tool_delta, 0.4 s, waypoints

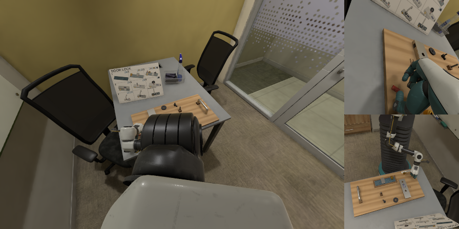R -239 752 429, 0 100 0, 13 0 99, 13, tips 17 27 107, 17 67 107, 6 43 75, -10 40 66, -22 39 59. Base. Head -83 51. Camera 796, 0 78 63, 100 0 0

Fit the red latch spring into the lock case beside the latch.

R498498530500500495501t500500500i500500500m500500500r500500500l500500500 B500500500
